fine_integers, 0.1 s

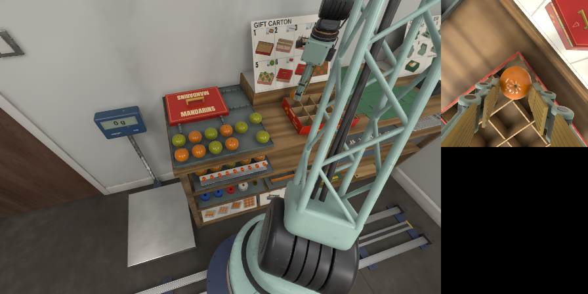R 480 -526 111, 0 0 -100, 42 -91 0, 51. Camera 44 171 640, 53 -32 -79, -52 -86 0
48000,-52584,11058,30659,6724,69,5094

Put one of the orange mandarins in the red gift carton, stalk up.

47931,-52652,9205,30677,6717,70,4758
